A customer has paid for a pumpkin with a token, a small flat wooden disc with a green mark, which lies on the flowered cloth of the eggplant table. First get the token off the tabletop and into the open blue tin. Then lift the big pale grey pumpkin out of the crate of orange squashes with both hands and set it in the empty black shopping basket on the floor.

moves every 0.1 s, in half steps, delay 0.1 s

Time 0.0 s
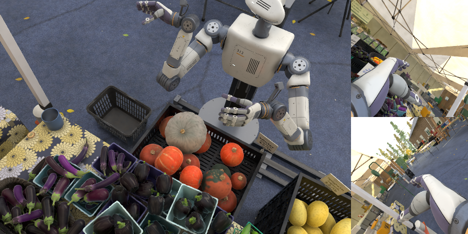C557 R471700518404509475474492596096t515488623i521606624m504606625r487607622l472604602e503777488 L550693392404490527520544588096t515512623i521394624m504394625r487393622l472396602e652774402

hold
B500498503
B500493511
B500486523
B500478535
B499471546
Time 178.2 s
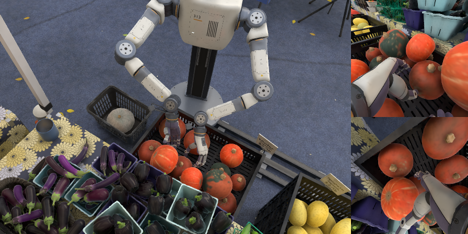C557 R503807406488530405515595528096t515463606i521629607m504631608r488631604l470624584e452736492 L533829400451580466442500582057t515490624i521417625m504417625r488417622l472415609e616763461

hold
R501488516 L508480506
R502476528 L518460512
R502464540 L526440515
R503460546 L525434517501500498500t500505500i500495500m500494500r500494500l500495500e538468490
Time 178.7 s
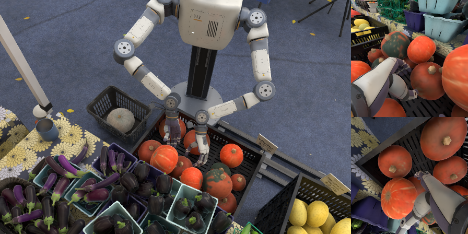C557 R503804410489530405515595528096t515463606i521629607m504631608r488631604l470624584e448734494 L536824402452580466442500581057t515490624i521417625m504417625r488417622l472415609e621760461

R497450547 L524422514505500496500t500514500i500486500m500486500r500486500l501490498e536458486
R493442549 L523416513508500496500e535452485
R490436549 L520408509509500494500t500509500l500493497e529452486
R491434552 L520404509509500494500e525450485
R490434549 L518402510510500492500e522448486
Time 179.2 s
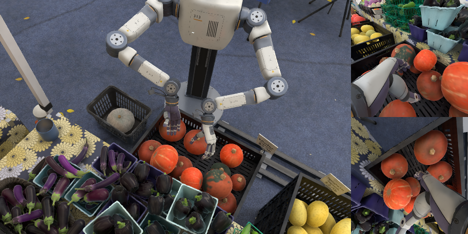C557 R502791421489530405515595528096t515463606i521629607m504631608r488631604l470624584e441727498 L541805405454583469442498581084t515503624i521404625m504404625r487403622l473405607e628751458

R489436548 L518406510512500494500e518450488
R492444540 L514418507509500494500e514456490
R493458532 L514440505505500496500
R496476517 L508468503504500498500
L503488499
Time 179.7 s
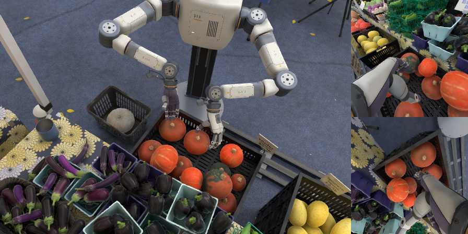C557 R499776433489530405515595528096t515463606i521629607m504631608r488631604l470624584e434718504 L546783407458588475441495581085t515503624i521403625m504404625r488403622l473405607e633739455

R501500498
hold
hold
hold
hold
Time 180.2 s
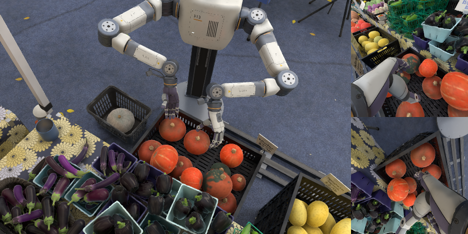C557 R499775433488530405515595528096t515463606i521629607m504631608r488631604l470624584e434718504 L546782407459588476441494581085t515503624i521403625m504404625r488403622l473405607e633739455

hold
hold
hold
hold
hold
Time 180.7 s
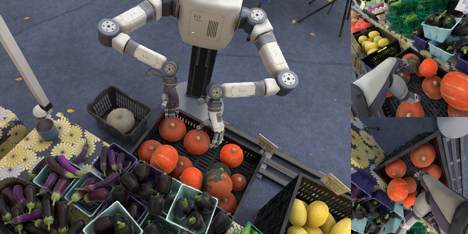C557 R499776433488530405515595528096t515463606i521629607m504631608r488631604l470624584e434718504 L546783407459588476441494581085t515503624i521403625m504404625r488403622l473405607e633739455

done
